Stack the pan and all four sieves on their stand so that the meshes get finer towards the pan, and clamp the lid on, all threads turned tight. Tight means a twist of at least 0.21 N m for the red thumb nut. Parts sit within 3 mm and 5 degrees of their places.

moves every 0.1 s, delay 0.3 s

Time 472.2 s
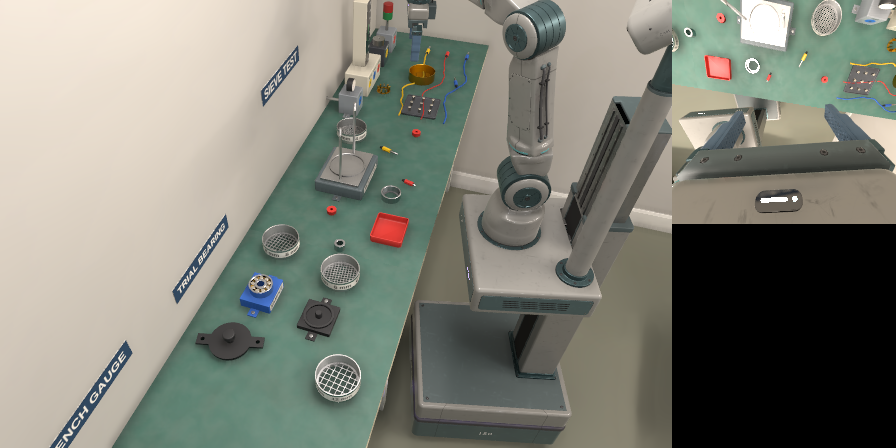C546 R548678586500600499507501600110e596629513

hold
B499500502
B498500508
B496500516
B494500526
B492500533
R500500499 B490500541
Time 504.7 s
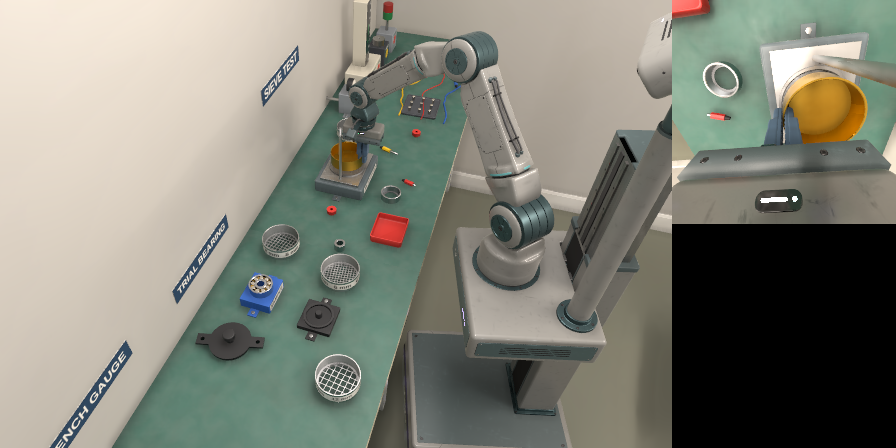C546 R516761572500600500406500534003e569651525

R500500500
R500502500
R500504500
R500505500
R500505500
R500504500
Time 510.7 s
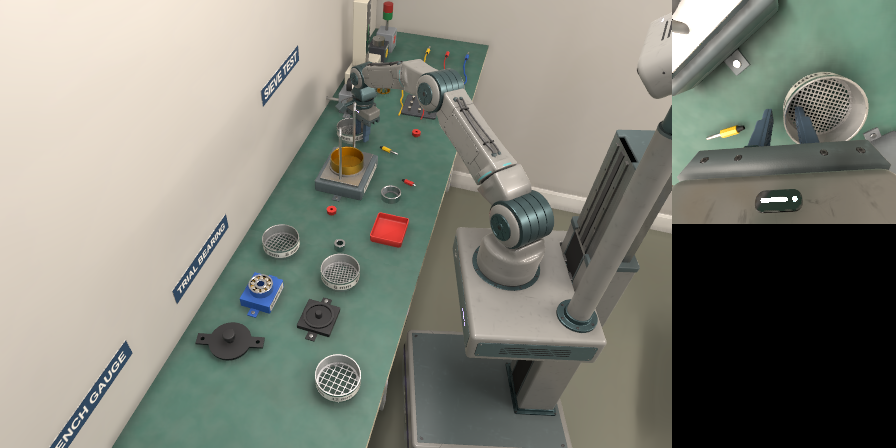C546 R517777621500600500435500576030e561688551

hold
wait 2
R500490500
R500479500
R500465500501498501500
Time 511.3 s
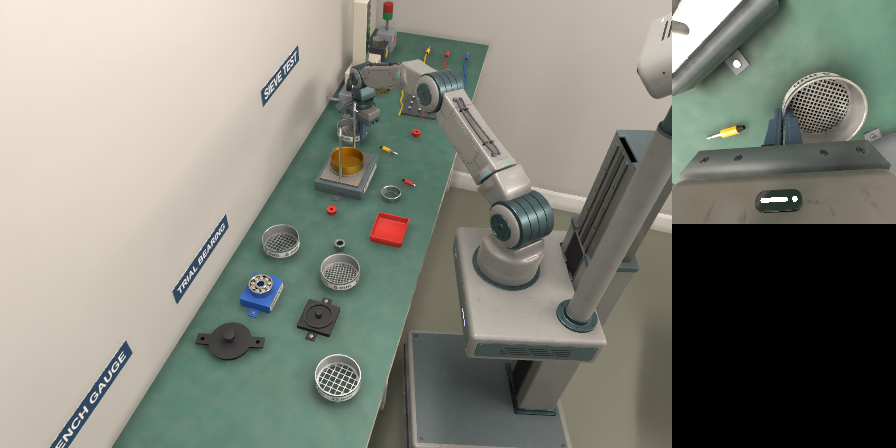C546 R517777621500600500435500576003e561688551

R500456499501496501500
R500444498500494500500
R500436496500491500500
R500433492500488500500
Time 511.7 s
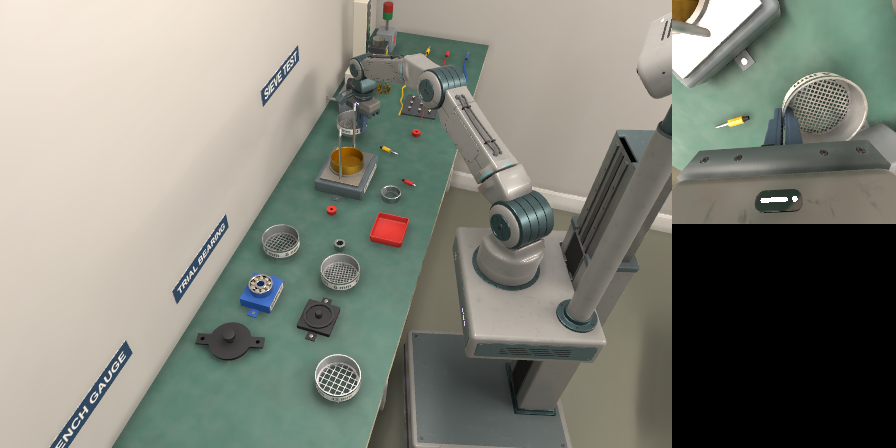C546 R517767621500600500433500574003e562685550

R500433489500487500500
R500435484500486500500
R500437478500486500500
R500441469500486500500
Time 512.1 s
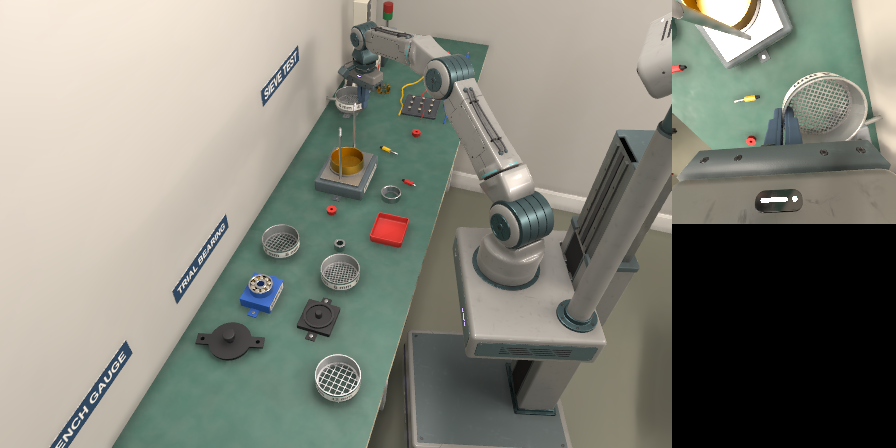C546 R517741619500600500423500564003e564675545

R499448459500486500500
R499462448500487500500
R499475440500490500500
R498489436500493500500
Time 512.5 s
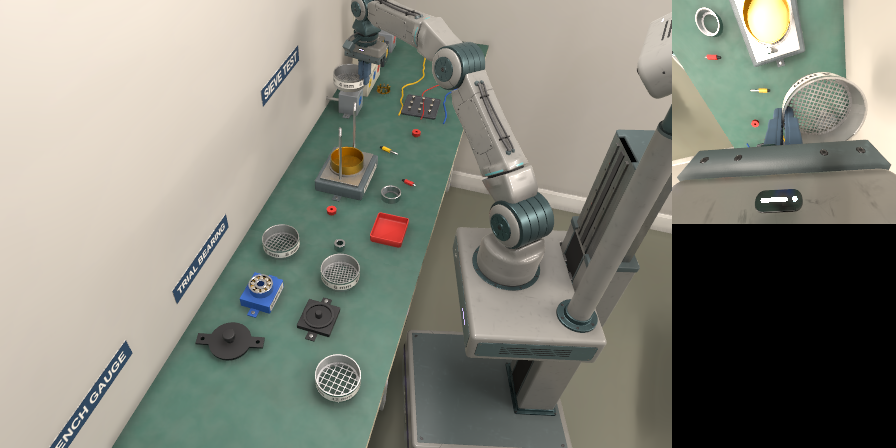C546 R517715608500600500412500547003e567663538

R498502437500495500500
R499525451499497500500
R500546470
R500561488
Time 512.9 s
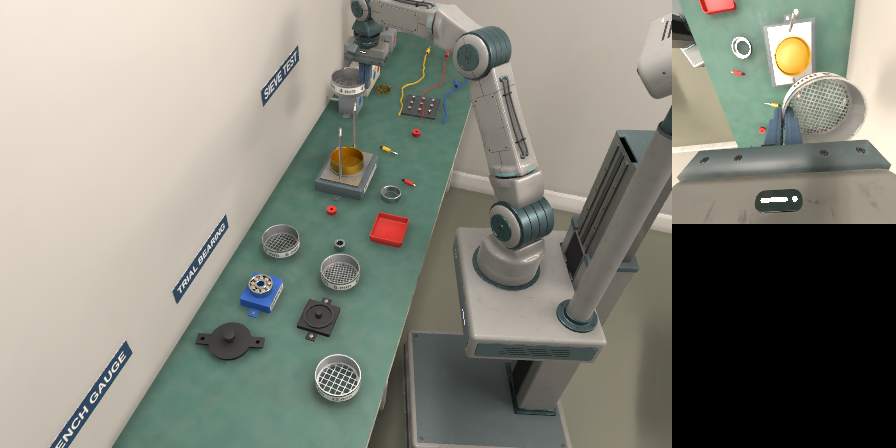C546 R516707583500600501406500535003e574645520

R499564496500500501500
R500559499
R500552500
R500543501
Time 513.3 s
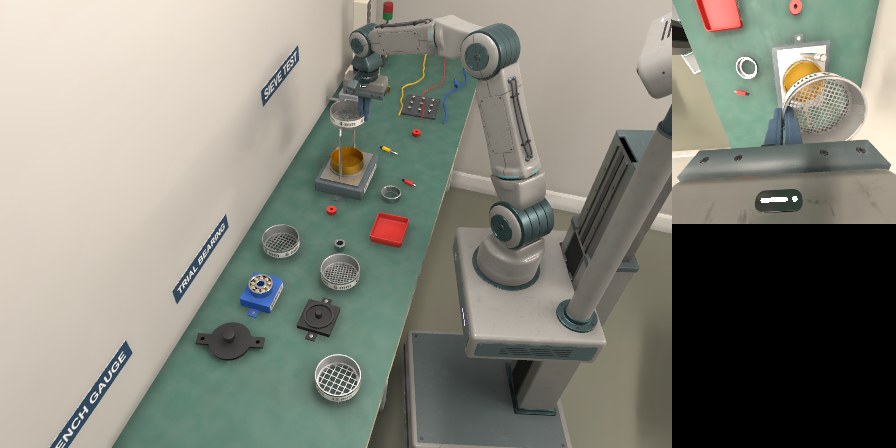C546 R516727572501600500406501533003e576641513

R500534500
R500524500
R500515500
R500507500
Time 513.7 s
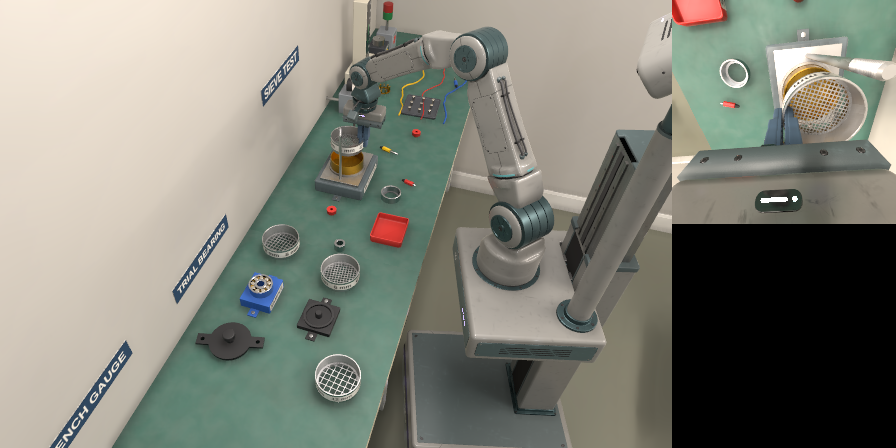C546 R516748572500600500406500533003e572645519

hold
R500499500
hold
hold
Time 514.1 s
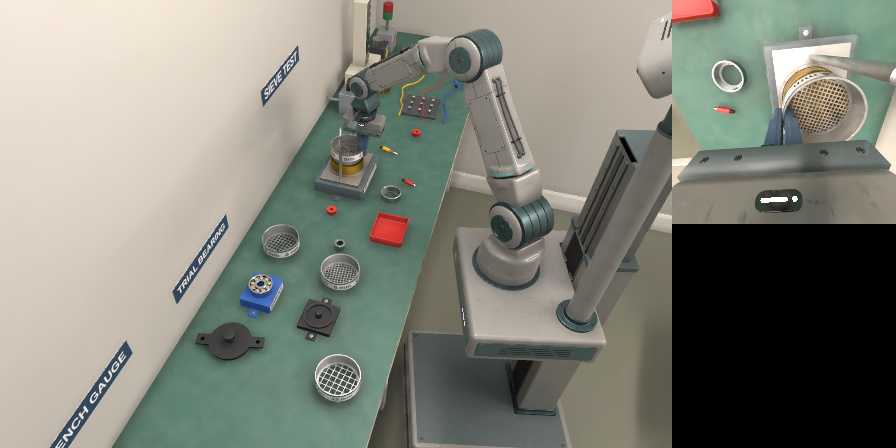C546 R516754572500600500406500533003e570648521

R500501500
R500503500
R501505500
R501504500
R500504500
R500504500
R500504499
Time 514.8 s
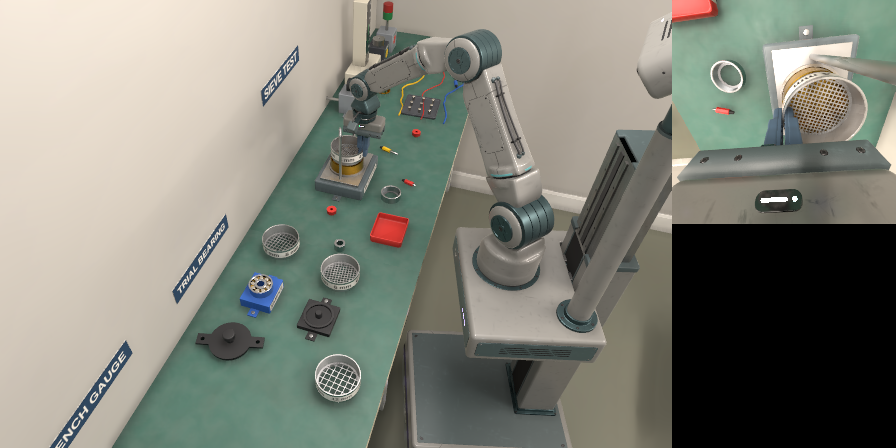C546 R516755572500600500406500533003e570648522

R500504500
R500504500
R500504500
R500499500
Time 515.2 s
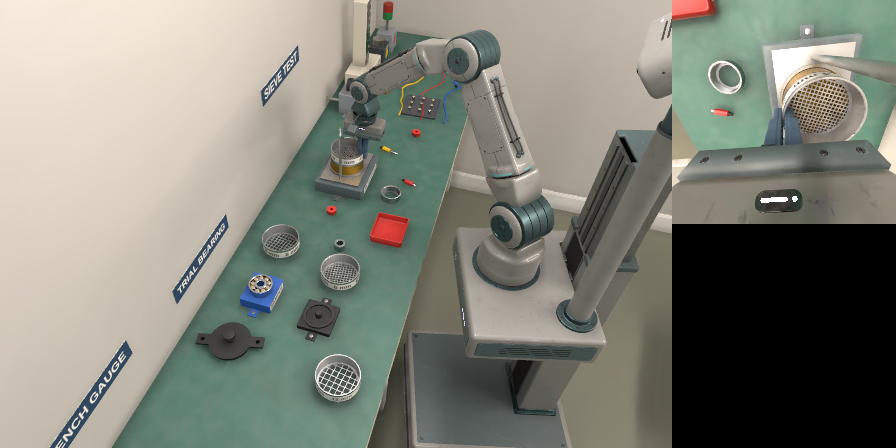C546 R516757572500600500406500533003e569649522

hold
hold
hold
hold
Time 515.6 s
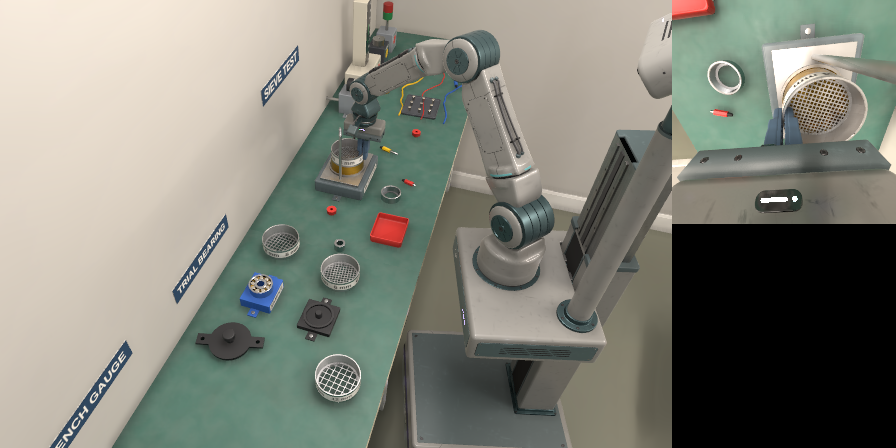C546 R516758572500600500406500533003e569649523

hold
R500500500500500500523
hold
hold
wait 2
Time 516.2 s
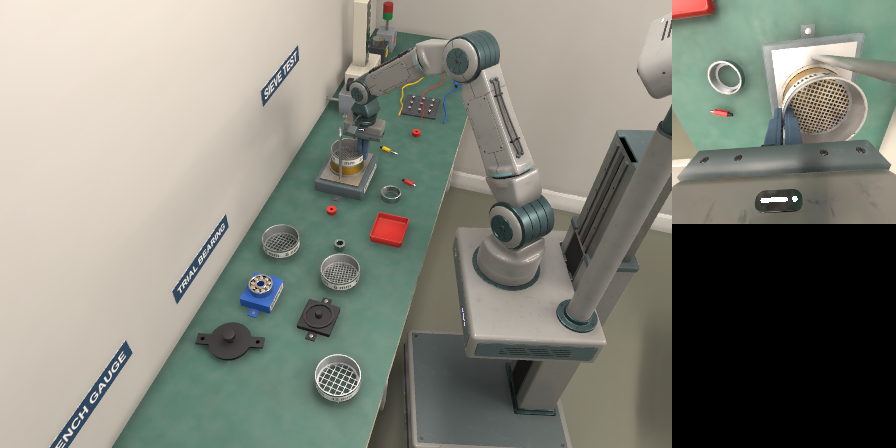C546 R516758572500600500406500533008e569649523

hold
R500491500
R500481499500499500504
R500468499
R500460496500498500500
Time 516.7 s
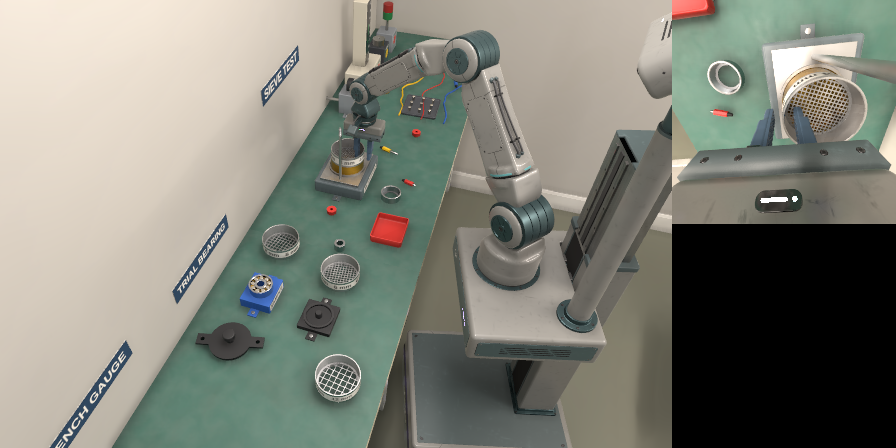C546 R516758572500600500406500533026e569649523

R499453486500496500500
R498452472500495500500
R497463456500494500500
R497479445500492500500
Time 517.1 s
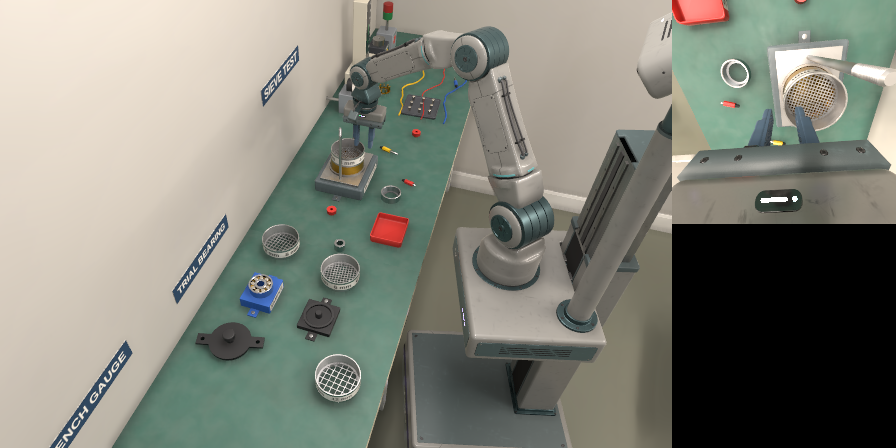C546 R516744571500600500405500531030e572645518

R496494439499492500500
R496504438499492499500
R495511438500492499500
R496516439500492500500
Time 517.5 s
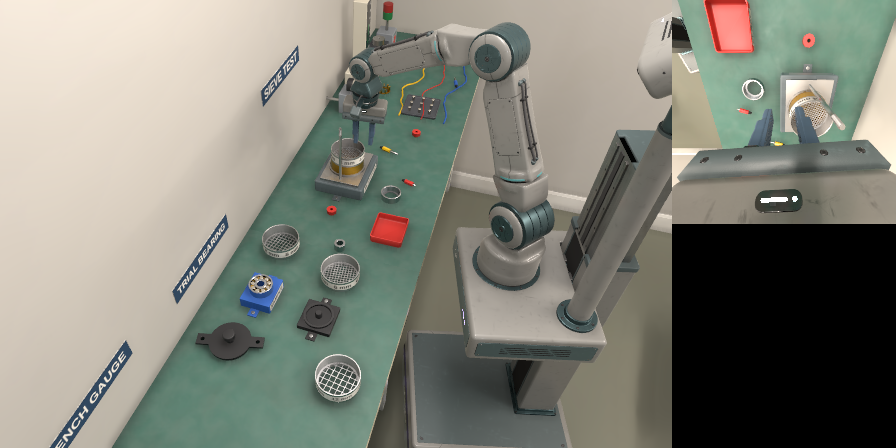C546 R515731552499600501402499521030e578636504

R496519440500492500500
R496521441499492500500
R496522441499492500500
R496524441499492500500
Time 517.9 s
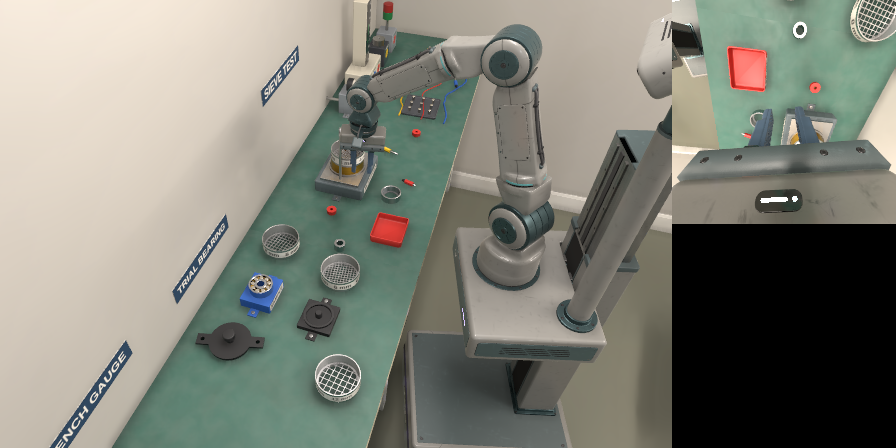C546 R513736526500600501401500510030e581632493

R496526442500492500500
R496528444500492500500
R497528451499492500500
R498528459499492500500
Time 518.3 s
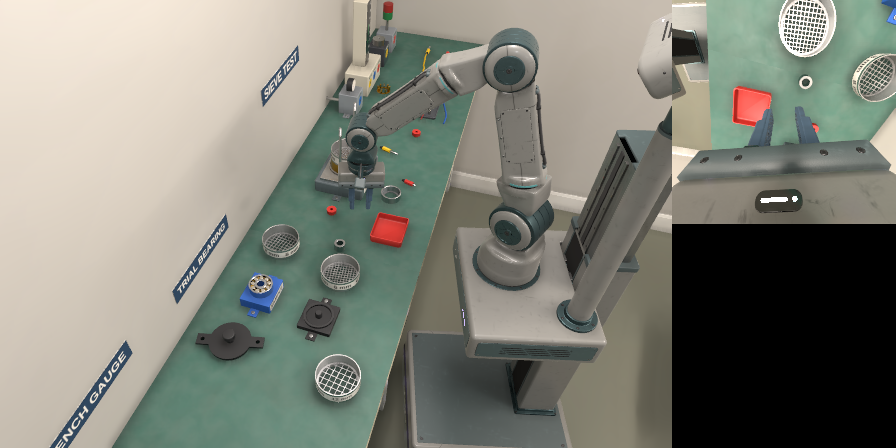C546 R511747498500600501400500497030e578632487

R498527470499493500500
R498525478500494500500
R499519488500496501500
R500514495500497501500
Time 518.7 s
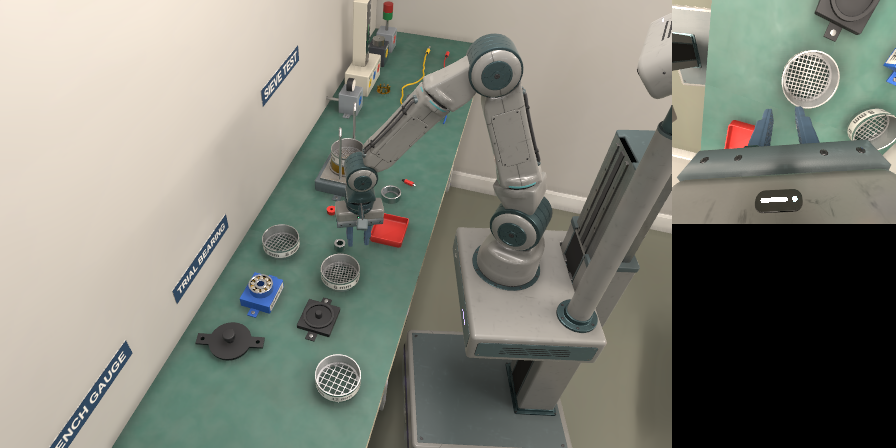C546 R510757482500600500401500487030e571634487

R501507499
hold
R500500500
hold
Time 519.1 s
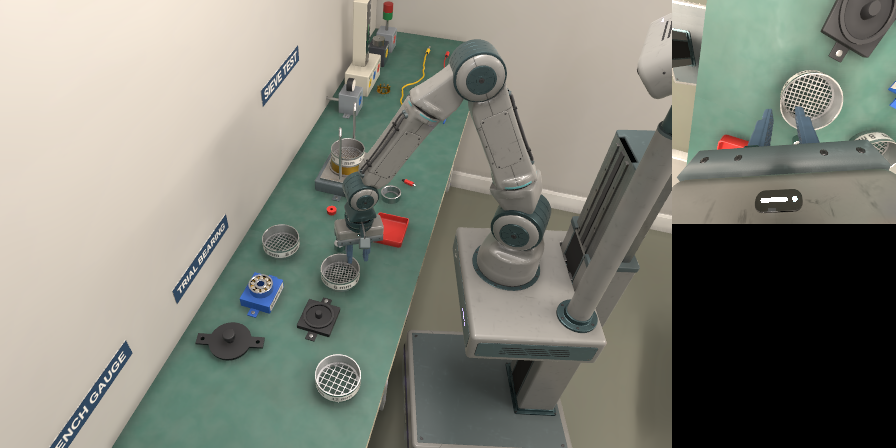C546 R510765478500600500402500481030e564637487

R500501501
R501504502
R502509503
R503517503
R502522502
R501521501
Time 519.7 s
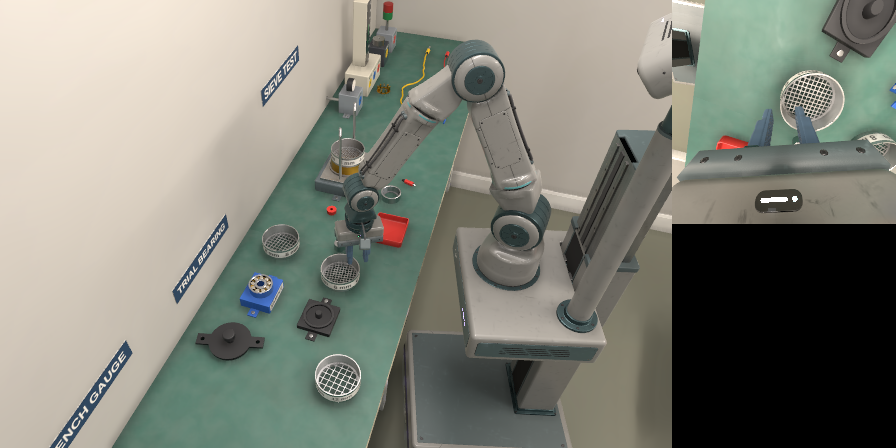C546 R510766478500600500402500481030e563637487

R500517501
R501511500
R500506500
hold
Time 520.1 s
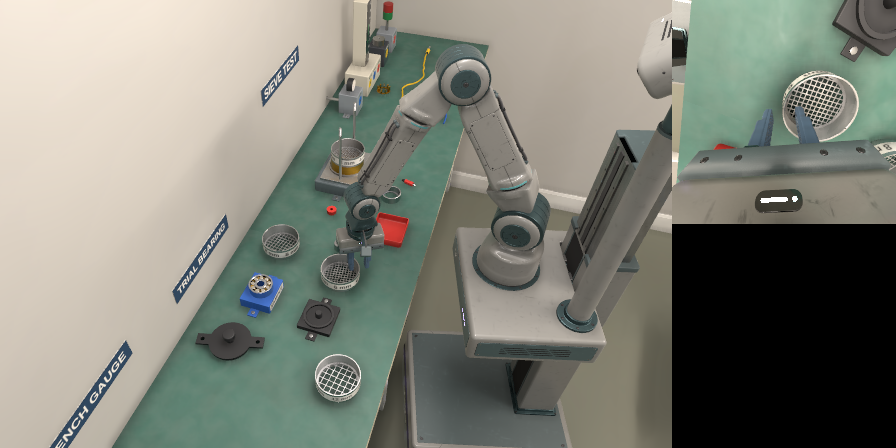C546 R511773479500600500402500481030e557641489

hold
R500500500499500500470
hold
hold
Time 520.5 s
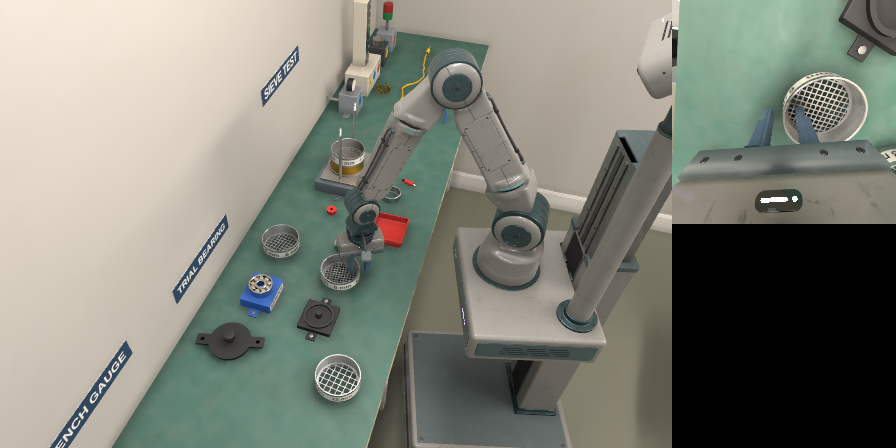C546 R511777479500600500402500481030e554642489

hold
hold
hold
R500490500
R500479501
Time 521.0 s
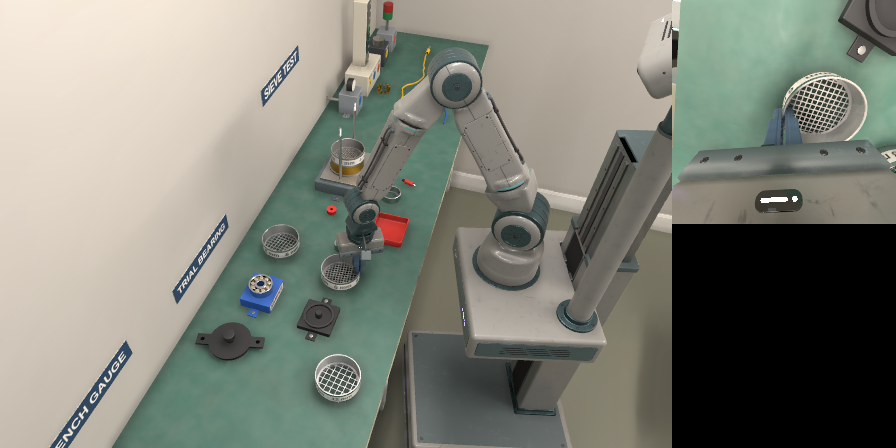C546 R511777479500600500402500481003e554642490

R500466504
R501458509
R501450520
R502446532500500500500
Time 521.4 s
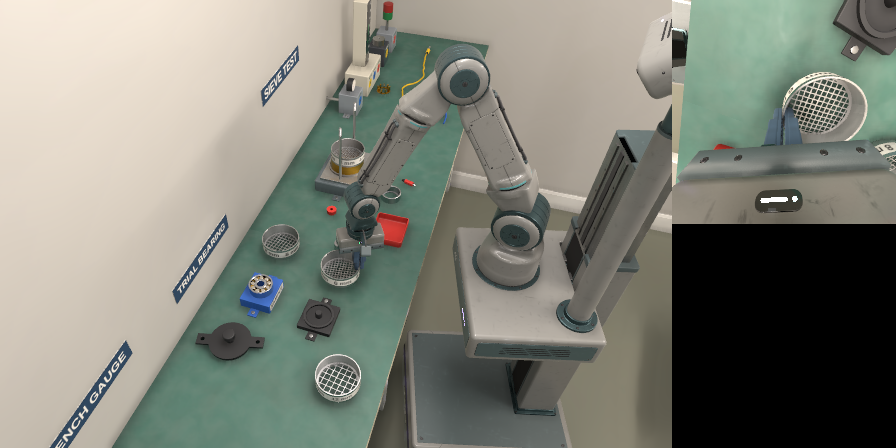C546 R511771479500600500402500481003e558640489

R502448542
R502452547
R502456551501502500500
R502458554501505500500
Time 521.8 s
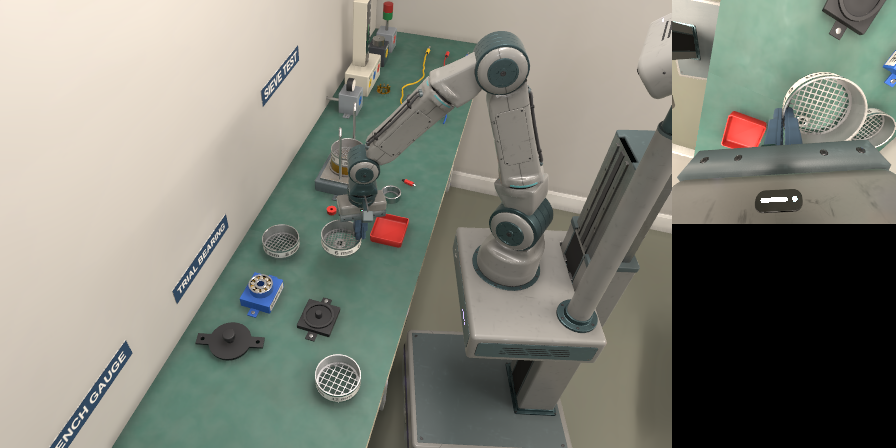C546 R512748491500600499402500481003e578632487

R503461555500509500500
R503463557500511500500
R503465558501514500500
R503466558501517500500
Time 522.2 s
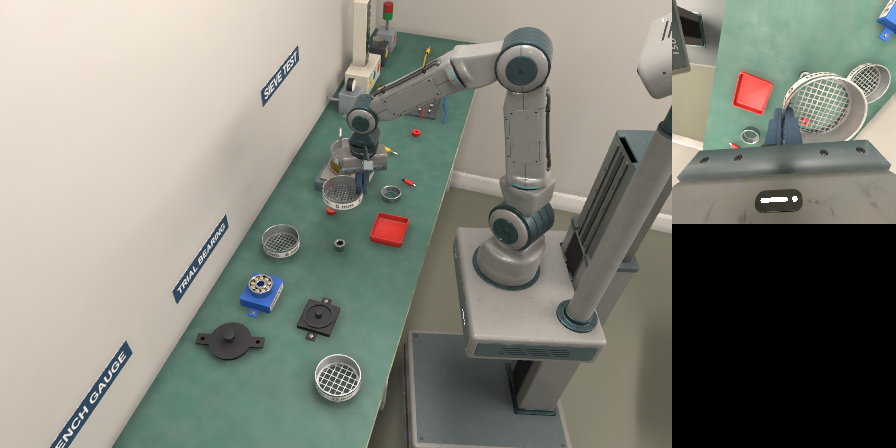C546 R513732510500600500401500486003e584630485

R503468558500518500500
R503470560500518500500
R503474562500515500500
R503480563501513500500
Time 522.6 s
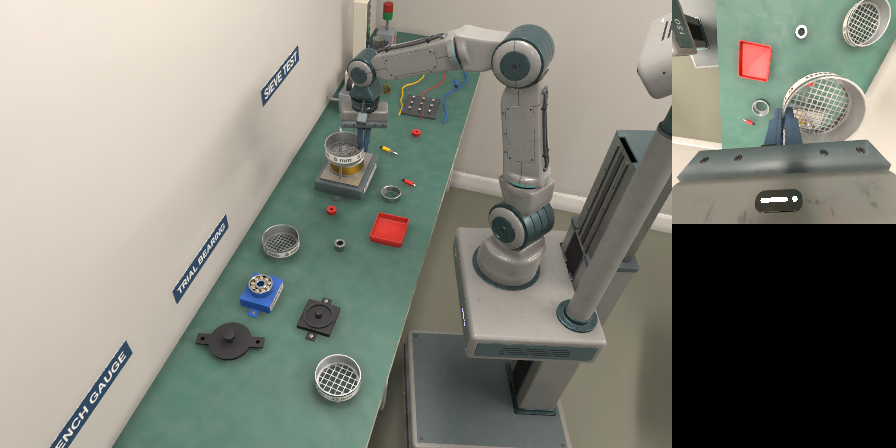C546 R514717534500600500400500507003e585631489

R503496560501510500500
R503515554500507501500e490517537
R502539534500503501500
R501556514
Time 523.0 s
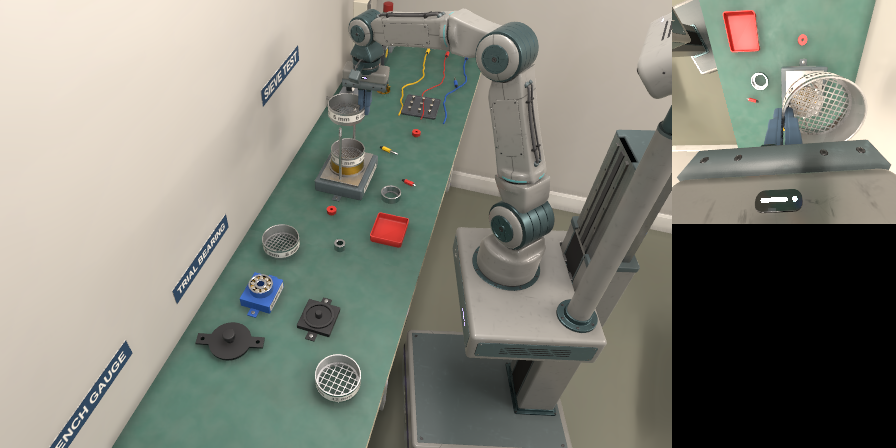C546 R515708560501600500404501528003e581635501

R499559500501500500500
R499554498
R500544499
R500535499
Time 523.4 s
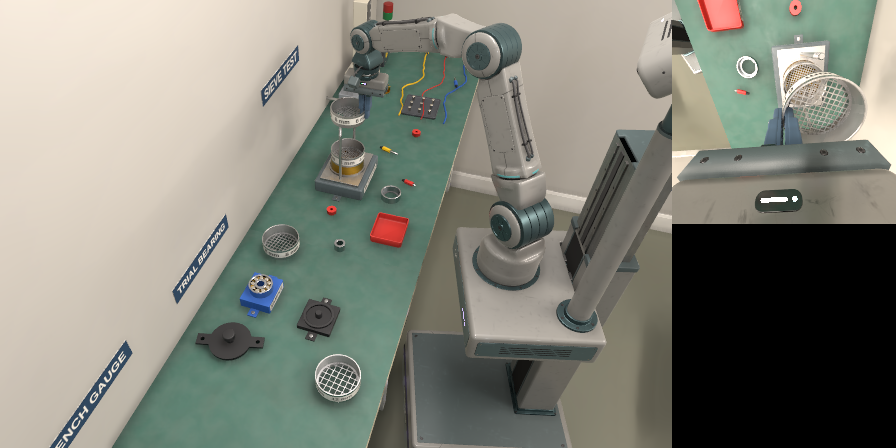C546 R516725572500600499405500533003e577641513

R500524499
R500516499
R500507499
hold
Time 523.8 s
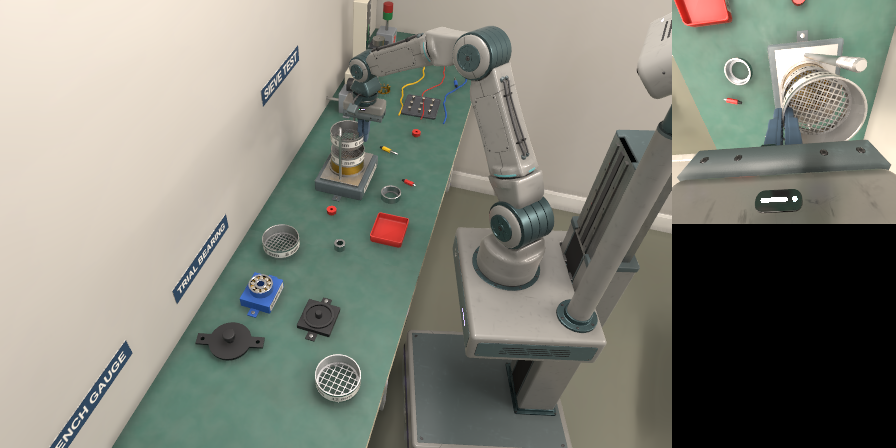C546 R516743572501600500406501533003e573644518

hold
R500499500
R500500500
R500501500
R500503501
R500504501
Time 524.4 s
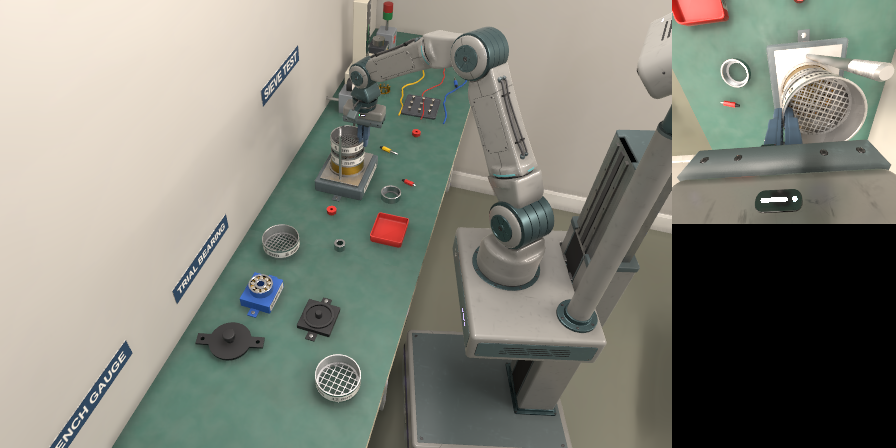C546 R516746572500600500406500533003e572645519

R500504500
R500504499
R500504500
R500504500
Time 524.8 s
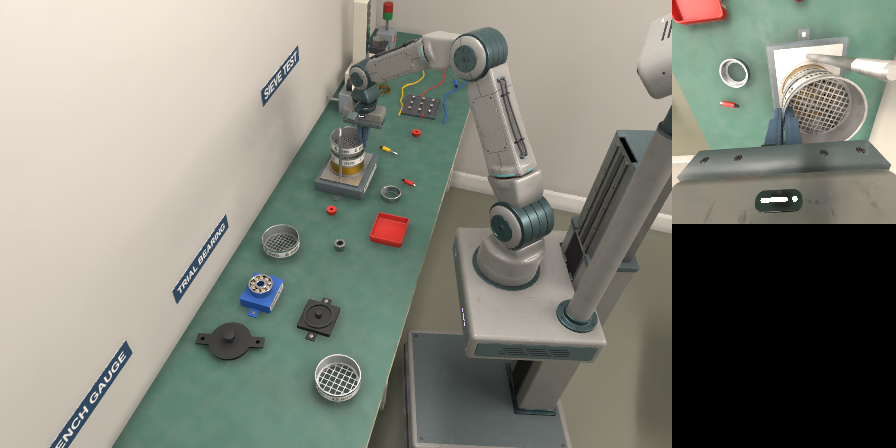C546 R516747572500600500406500533003e572646520

R500504500
R500504500
R500504500
R500499500
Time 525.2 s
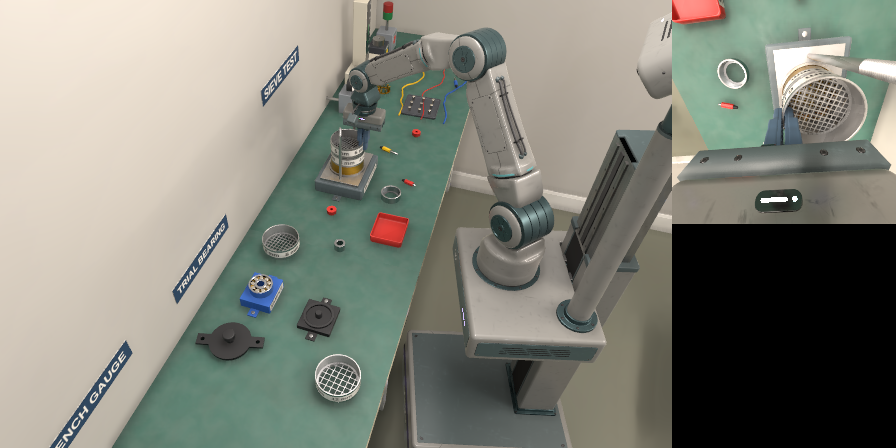C546 R516749572500600500406500533003e572647520

hold
hold
hold
hold
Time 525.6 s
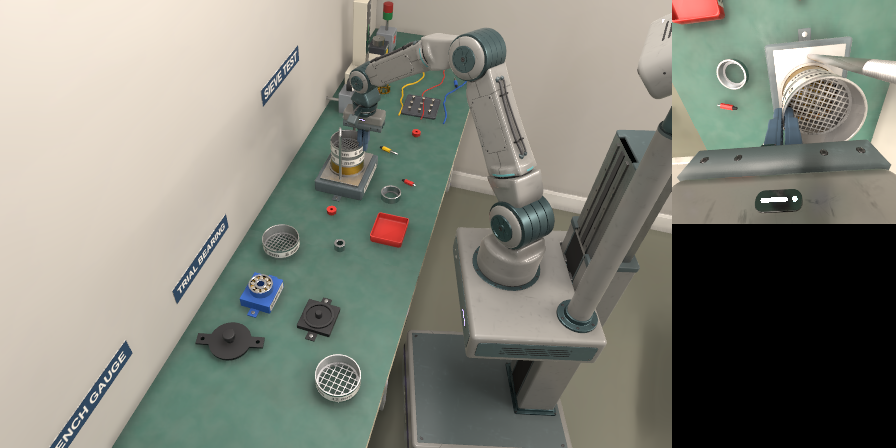C546 R516750572500600500406500533003e572647521

hold
R500500500500500500523
hold
hold
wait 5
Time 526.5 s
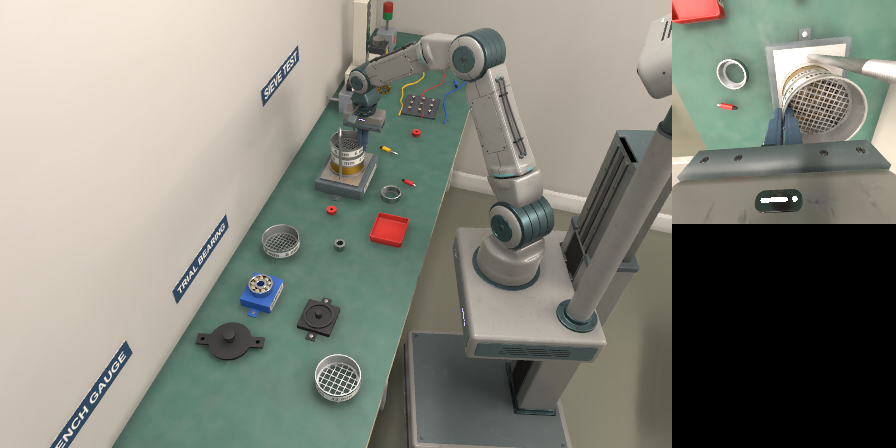C546 R516750572500600500405500533011e572647521

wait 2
R500491500
R500480500500500500504
R500467500
R499458498
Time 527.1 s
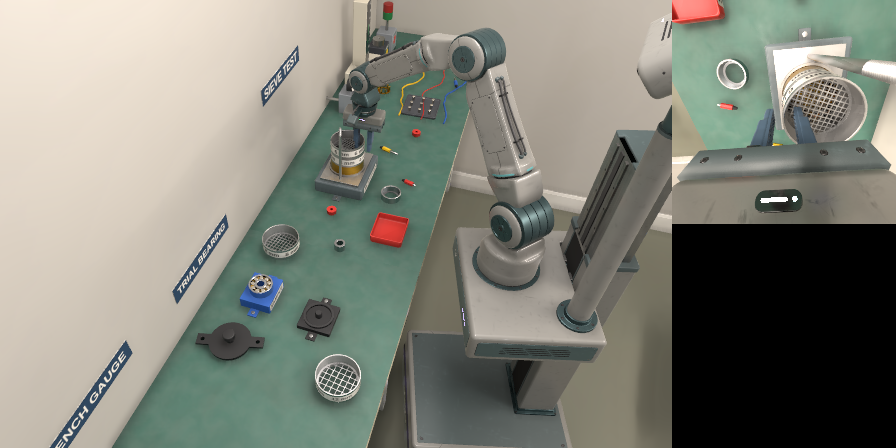C546 R516750572500600500405500533026e571647521

R496447493
R491442485
R482449472
R474464460500500500500
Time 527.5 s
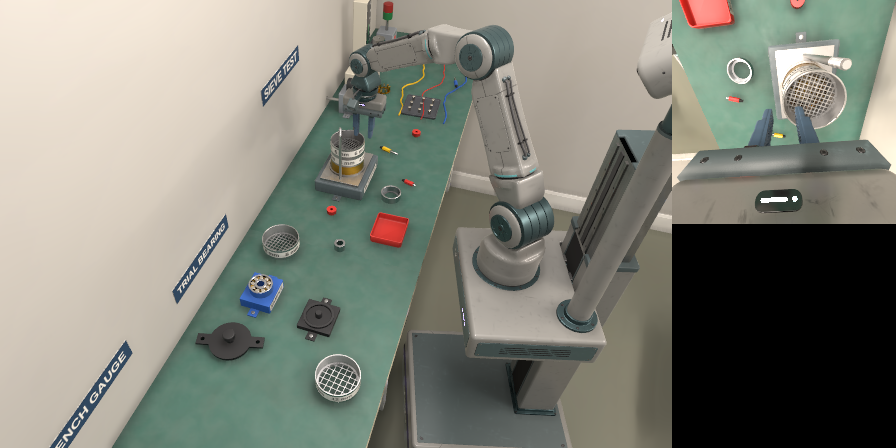C546 R515732571500600500406500533030e575642515

R468487451
R467506447
R466520447
R467527449
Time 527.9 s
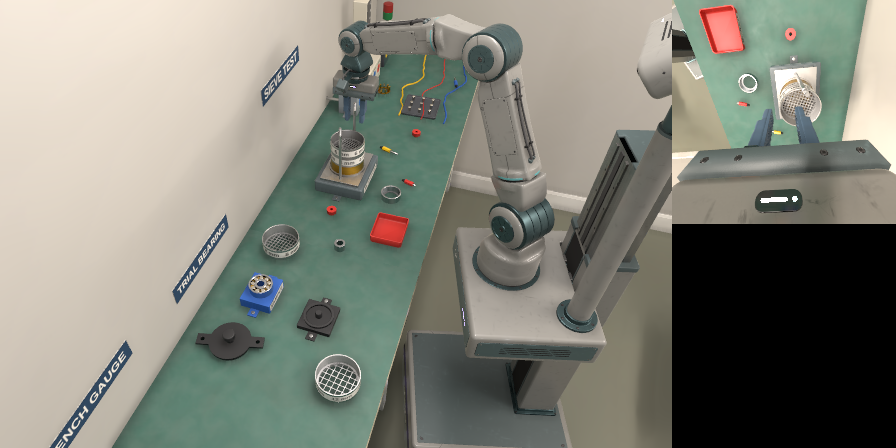C546 R507716559500600500405500533030e575638507

R469532451
R470535452
R470536453
R470537454
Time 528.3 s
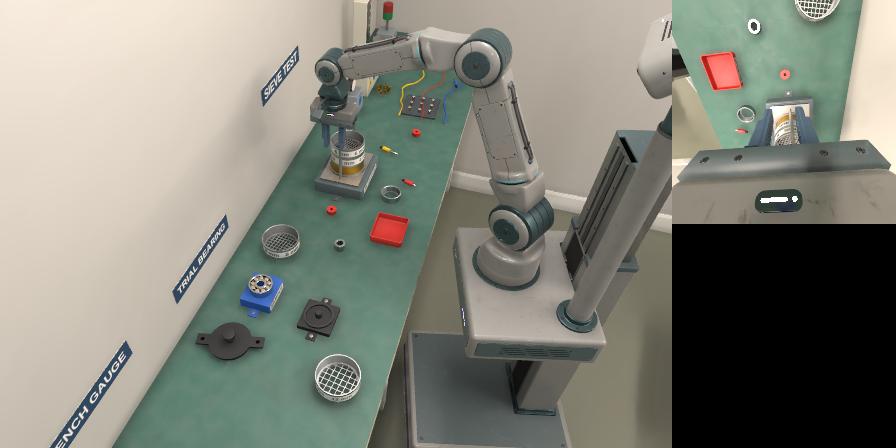C546 R494725537500600500406500533030e570638502

R471539455
R473541456499500501500
R476539462
R480537469
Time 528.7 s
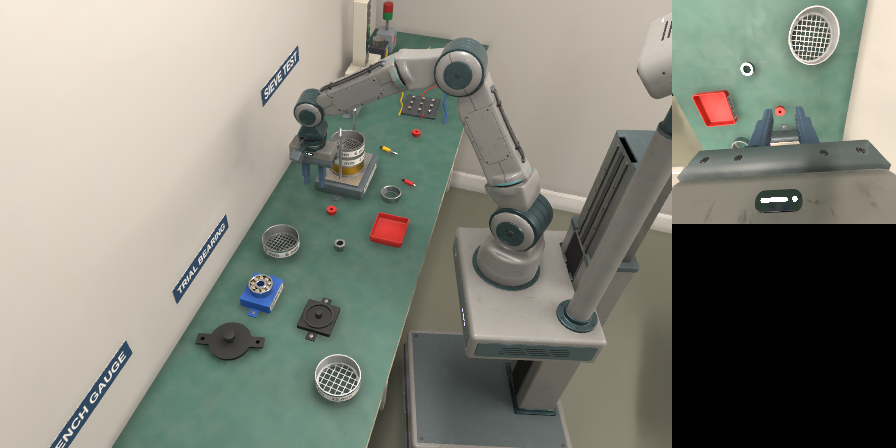C546 R481740518501600500406500533030e559642500

R485532477
R490528484
R495521492
R498516497
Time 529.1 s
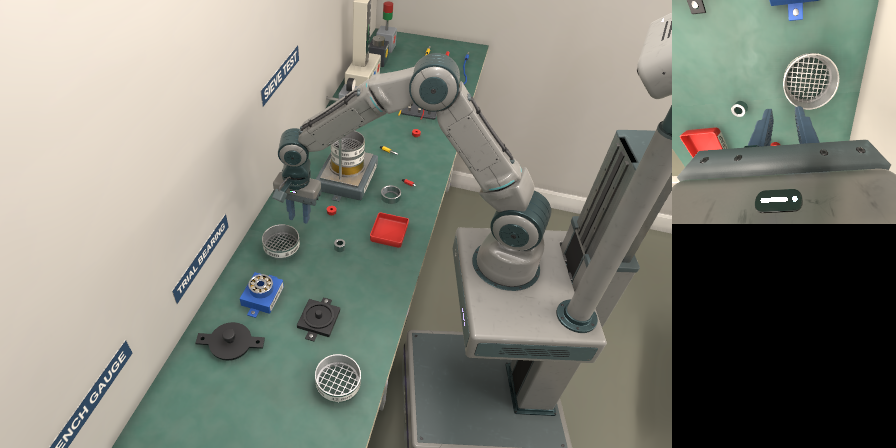C546 R471756503500600500406500533030e547650498

R500508499
hold
hold
hold
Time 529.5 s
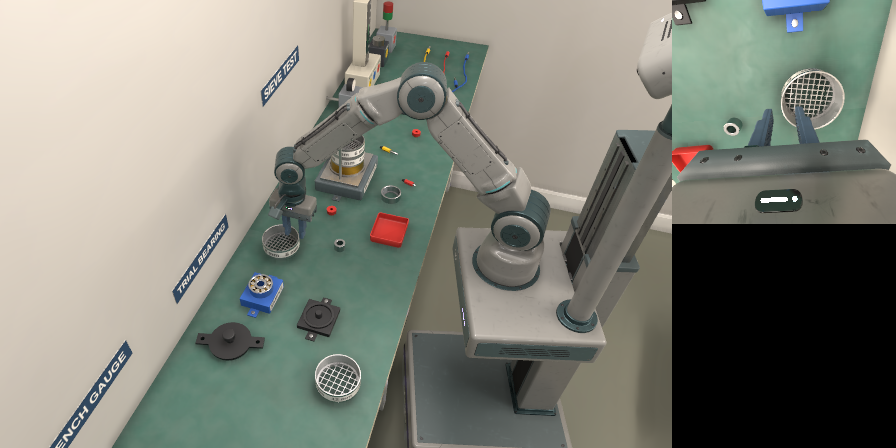C546 R469765500500600500406500533030e541654497

R501505501
R502510501
R502518501
R501522500
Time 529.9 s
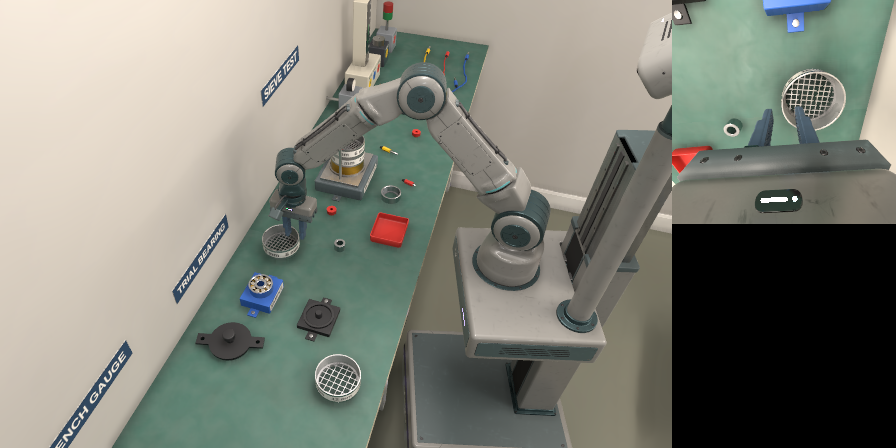C546 R470765499500600500406500533030e541654497

R500521500
R500517500
R500511500
R501506500
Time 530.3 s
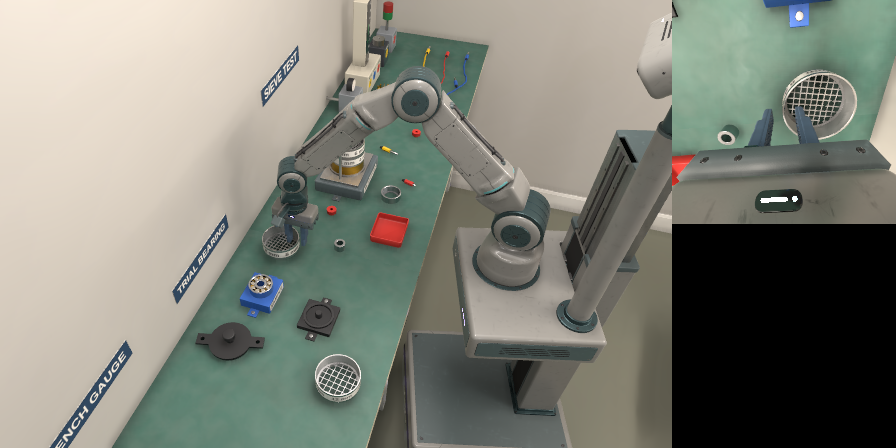C546 R470773500500600500406500533030e538657498

hold
hold
R500500500500500500470
hold
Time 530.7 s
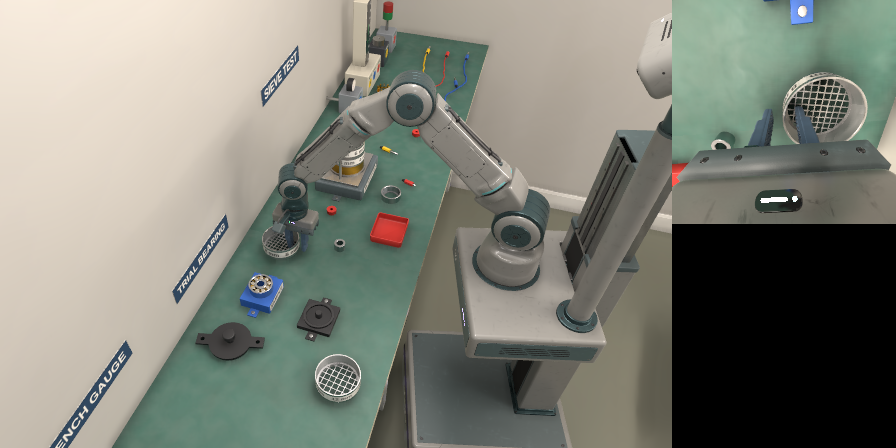C546 R470777500500600500406500533030e536660499

hold
hold
hold
hold
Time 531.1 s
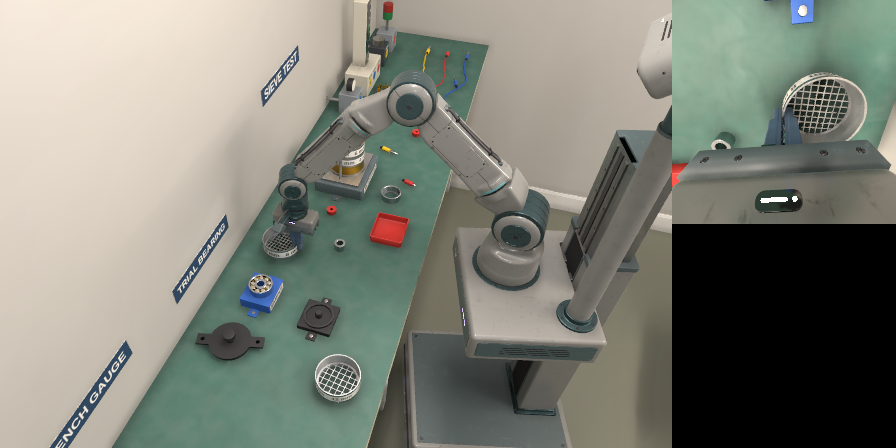C546 R470777500500600500406500533002e536660499

R500490500
R500479500
R501465502
R502455505
R506444511
R512439519
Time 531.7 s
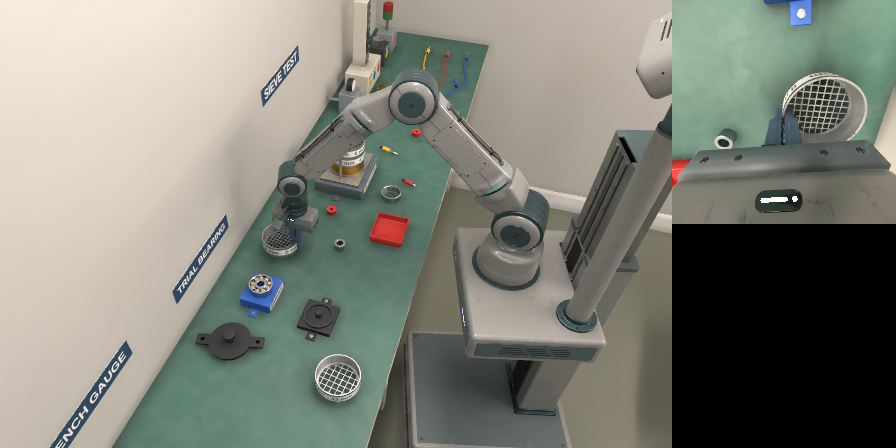C546 R470773500500600500406500533002e537658498

R518440528
R522444534
R525449540
R527453544501500500500
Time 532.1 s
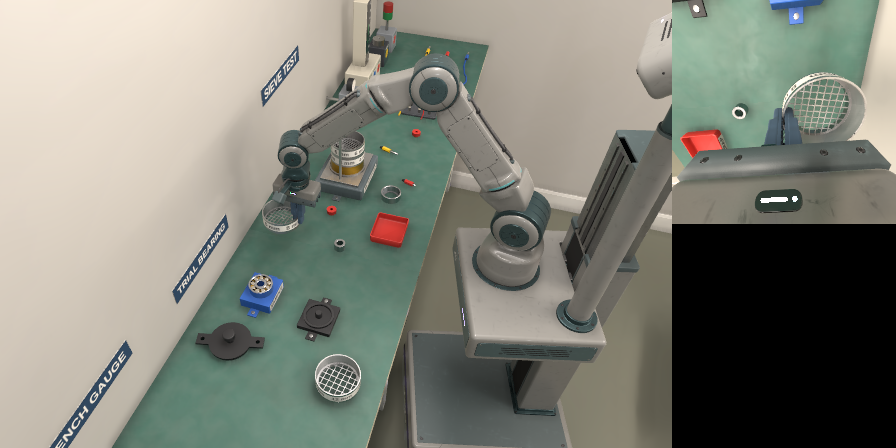C546 R473751504500600500406500533002e548648498

R529458547
R531462549
R532465551
R532467553
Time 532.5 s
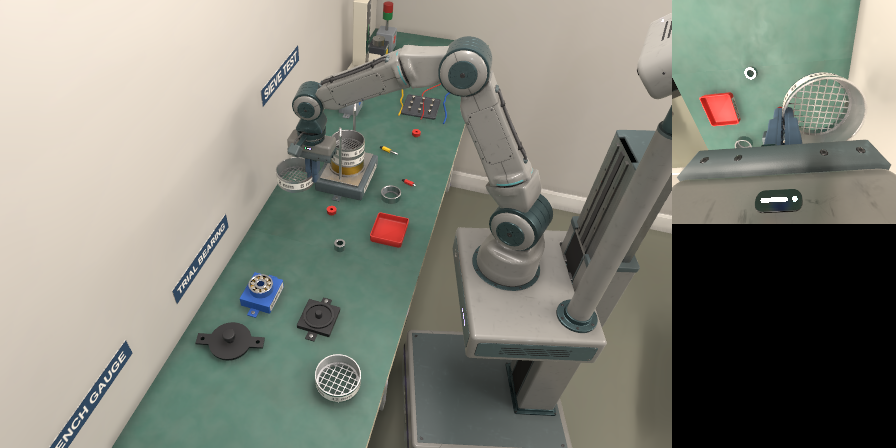C546 R483730520500600500405500533002e563640498

R533470553
R534474554
R535480556
R534491555
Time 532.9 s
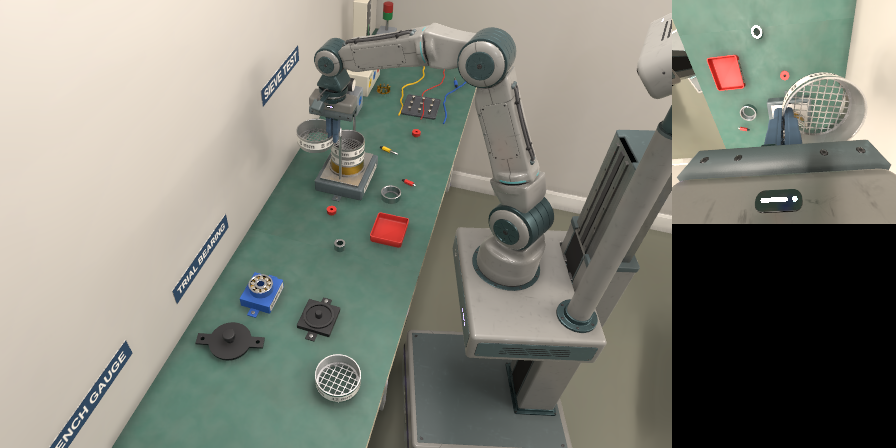C546 R496715541500600500405500533002e572637500

R528516545
R520540532
R509552516
R503551505
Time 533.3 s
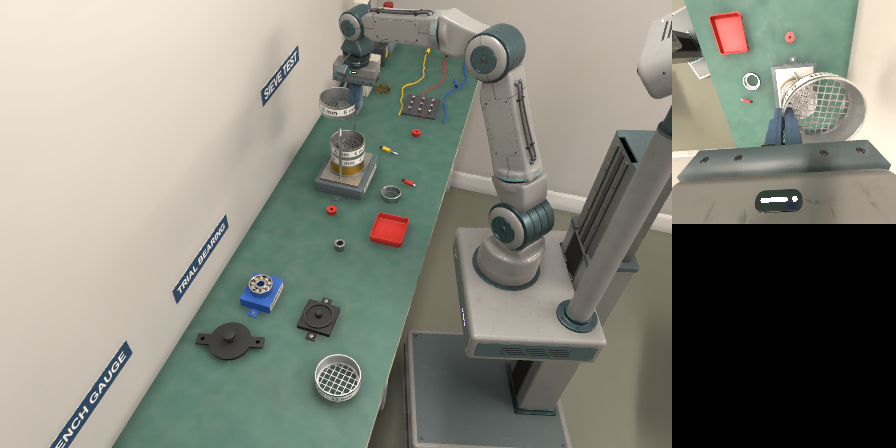C546 R511707563499600500405500533002e576638506

R500544500e497507512
R500536499
R500525499
R499516499
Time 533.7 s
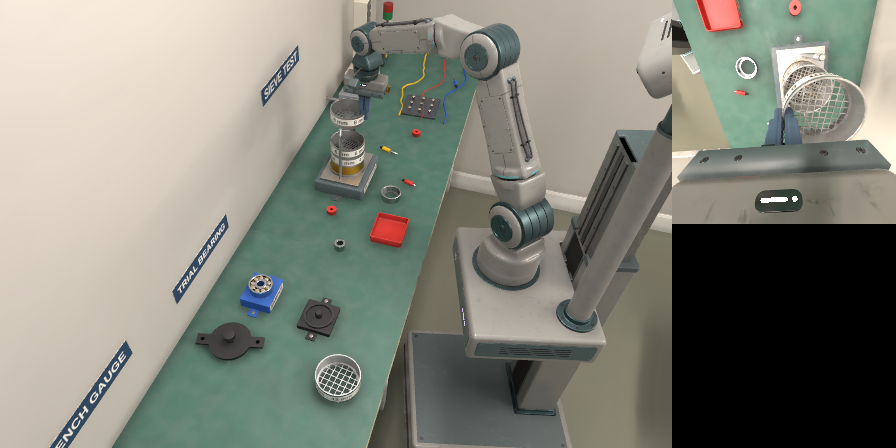C546 R516725572500600500406500533002e575641513

R499507499
R500502500
hold
hold
